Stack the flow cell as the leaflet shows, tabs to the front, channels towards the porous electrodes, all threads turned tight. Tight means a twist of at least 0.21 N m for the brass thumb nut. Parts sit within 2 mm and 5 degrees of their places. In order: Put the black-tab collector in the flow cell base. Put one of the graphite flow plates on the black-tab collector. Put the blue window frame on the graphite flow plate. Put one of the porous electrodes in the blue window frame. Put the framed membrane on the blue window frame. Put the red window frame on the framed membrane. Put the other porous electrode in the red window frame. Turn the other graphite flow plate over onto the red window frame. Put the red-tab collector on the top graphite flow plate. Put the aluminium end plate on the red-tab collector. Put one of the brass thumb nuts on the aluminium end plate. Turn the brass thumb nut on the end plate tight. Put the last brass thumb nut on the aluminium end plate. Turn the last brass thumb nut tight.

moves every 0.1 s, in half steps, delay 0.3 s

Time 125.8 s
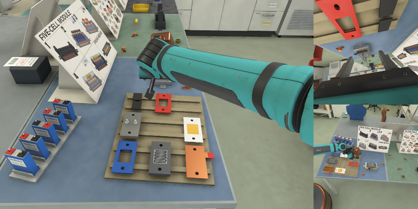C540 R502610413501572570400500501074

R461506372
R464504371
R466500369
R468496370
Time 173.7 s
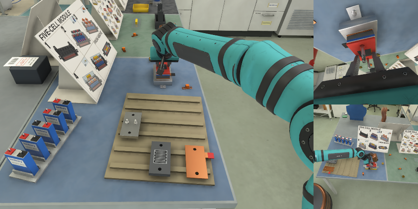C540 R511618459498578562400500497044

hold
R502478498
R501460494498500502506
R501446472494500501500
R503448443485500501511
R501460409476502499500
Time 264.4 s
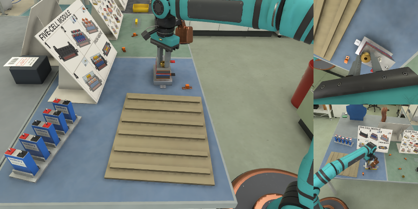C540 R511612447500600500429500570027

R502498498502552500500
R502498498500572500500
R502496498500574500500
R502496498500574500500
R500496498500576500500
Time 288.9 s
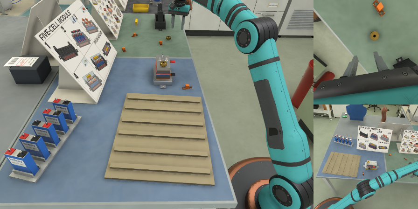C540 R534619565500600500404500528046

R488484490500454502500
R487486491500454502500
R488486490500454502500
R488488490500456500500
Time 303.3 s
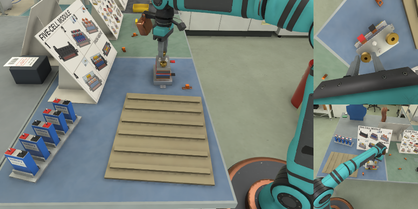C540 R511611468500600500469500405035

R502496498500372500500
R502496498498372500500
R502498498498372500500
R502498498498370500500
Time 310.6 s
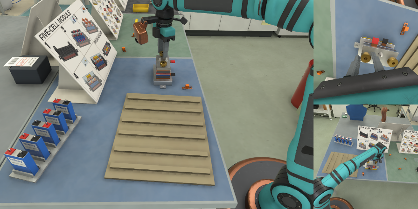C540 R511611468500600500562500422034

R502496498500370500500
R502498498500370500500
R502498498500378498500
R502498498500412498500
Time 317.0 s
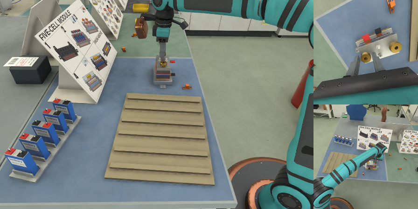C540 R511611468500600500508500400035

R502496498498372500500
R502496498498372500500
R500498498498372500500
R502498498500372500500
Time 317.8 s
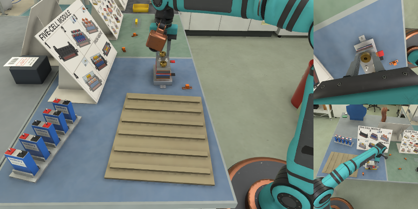C540 R511611467500600500600500509035

R502498498500486500500
R502498500500510500500
R502498500500550500500
R502498498500590500492
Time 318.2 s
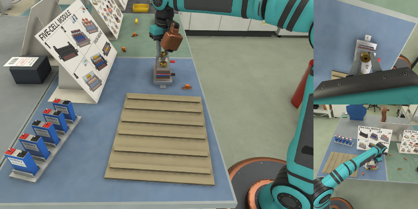C540 R511611467500600500588500548026

R502498498500620500500
R502498498500630500500
R502498498500630500500
R502498498500628500500
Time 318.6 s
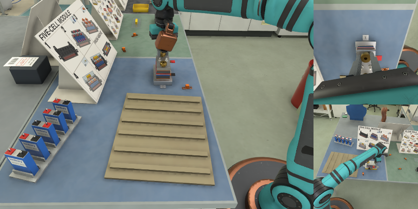C540 R511611467500600500600500506025

R502498498500628500500
R502498498500628500500
R502498498500630500500
R502498498500630500500
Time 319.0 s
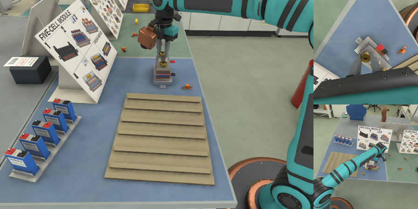C540 R511611467500600499574500433025

R502498498500630500500
R502498498500628500500
R502498498500628500500
R502498498500628500500
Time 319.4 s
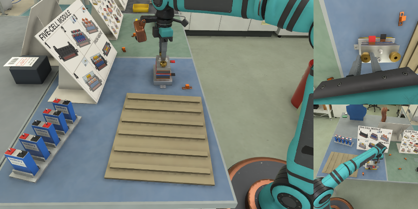C540 R511611468500600500514500401025

R502498498500630500500
R502498498500630500500
R502498498500628500500
R502498498500628500500
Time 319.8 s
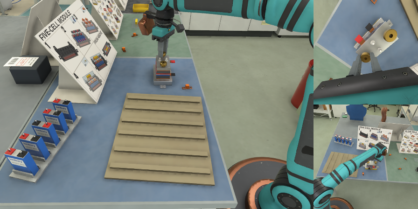C540 R511611468499600500440500420025

R502498498500628500500
R502498498500630500500
R502498498500630500500
R502498498500630500500
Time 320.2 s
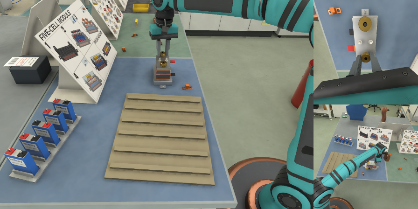C540 R511611468500600500400500496025

R502498498500628500500
R502498498500628500500
R502498498500628500500
R502498498500628500500
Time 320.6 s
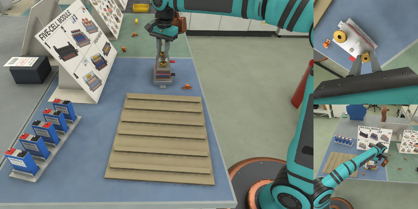C540 R511611468500600501427500568025

R502498498500628500500
R502498498500622500500
R502498498500590500500
R502498498500552502500
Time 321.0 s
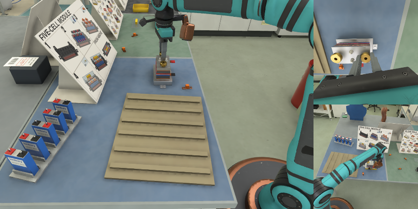C540 R511611468501600500496500600025

hold
R502498498500506500500
hold
R502498498500500500500
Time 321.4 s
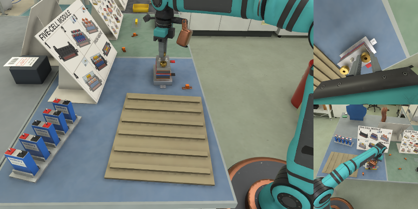C540 R511612467500600500537500593025

hold
R502498498500498500510
R502498498500496500500
R502496498500486500500
R502496498500450500500
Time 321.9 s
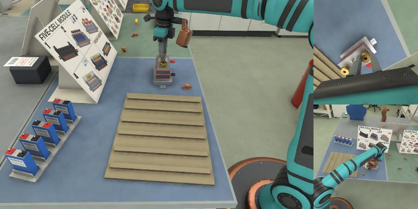C540 R511612467500600500537500593027

R502496498500410500500
R502498498500380500500
R502498498500372500500
R502496498500370500500
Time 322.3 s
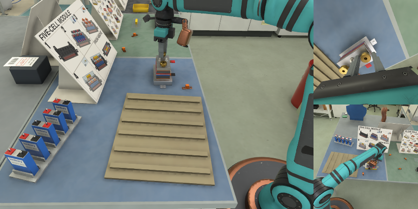C540 R511612468500600500521500598035

R502496498500372502500
R500496498500372502500
R502498498500372502500
R502498498502370500500
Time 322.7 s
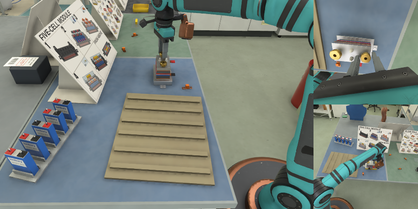C540 R511612468501600500447501585035

R502498498502370500500
R502496498502370500500
R502496498500372500500
R502496498500372500500
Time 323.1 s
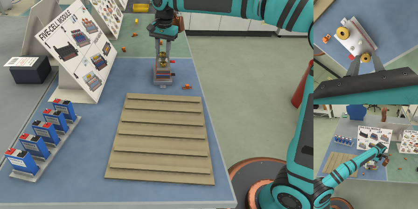C540 R511612468500600500402500522035

R502496498500372502500
R502498498500372502500
R502498498500372502500
R502498498500372500500
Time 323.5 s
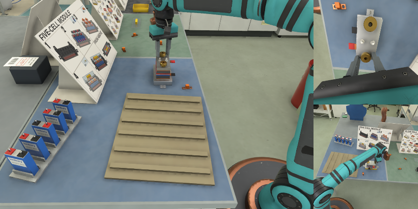C540 R511612468501600500416501446035

R502496498500370500500
R502496498500370500500
R502496498500370500500
R502498498500372500500
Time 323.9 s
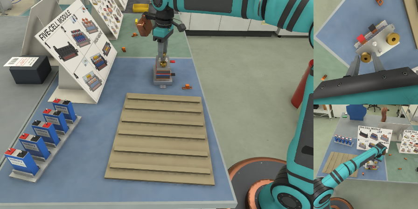C540 R511612468500600500478500402035

R502498498500372500500
R502498498498372500500
R502496498498372500500
R502496498500372500500
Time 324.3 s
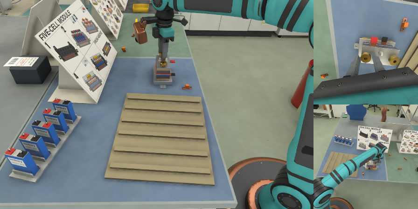C540 R511612468500600500554500416035

R502496498500372500500
R502496498500370500500
R500498498500376500500
R500498500500410500500
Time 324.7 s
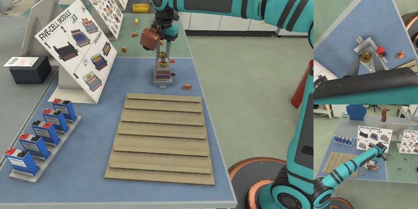C540 R511612468500600500598500479035

R502498498500450500484
R502496498500486500500
R502498498500510500482
R502496498500552500500
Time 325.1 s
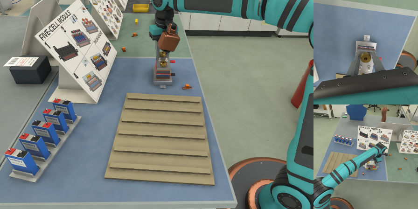C540 R510612468500600500589500545035

R502496498500592500500
R502496498500620500500
R502496498500628500500
R502496498500628500500
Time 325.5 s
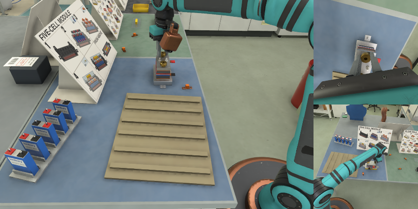C540 R511612468500600500594500533025

R502496498500628500500
R502496498500628500500
R502496498500630500500
R502496498500630500500
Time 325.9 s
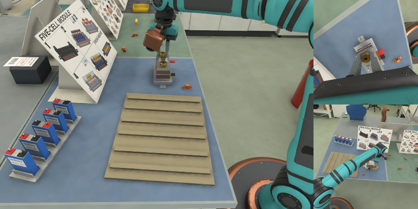C540 R511612468500600500591500458025

R502496498500630500500
R502496498500628500500
R502496498500628500500
R502496498500628500500
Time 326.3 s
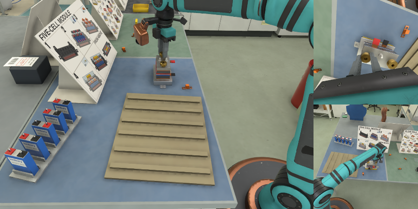C540 R511612468500600500543500410025

R502496498500630500500
R502496498500630500500
R502496500500628500500
R502496500500628500500
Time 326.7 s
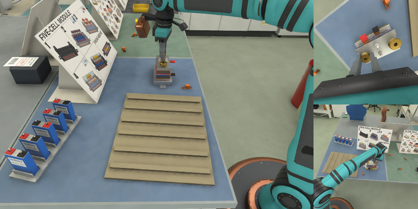C540 R511612467500600500457500410025

R502496500500628500500
R502496500500630500500
R502496500500630500500
R502496500500630500500
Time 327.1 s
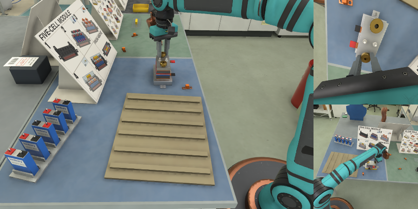C540 R511612467500600500406500467025

R502496500500628500500
R502496500500628500500
R502496500500624500500
R502496498500602500500
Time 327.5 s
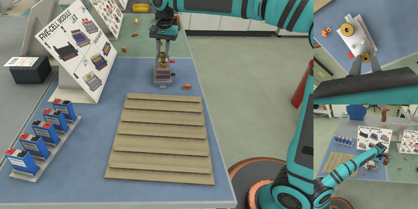C540 R511612467500600500410500544025

R502496498500488500500
hold
hold
hold
